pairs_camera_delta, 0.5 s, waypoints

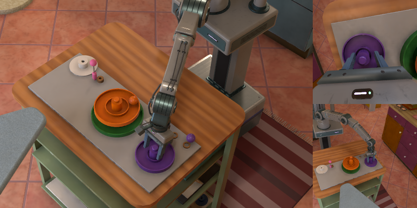R -12 164 1840, -17 73 66, -68 -57 46, 57. Camera 1577, 3 -63 -77

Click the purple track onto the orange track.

position x=+1 y=+2 z=+2 rotation rx=-0.1 ry=-0.1 rz=+0.1 grip=-40
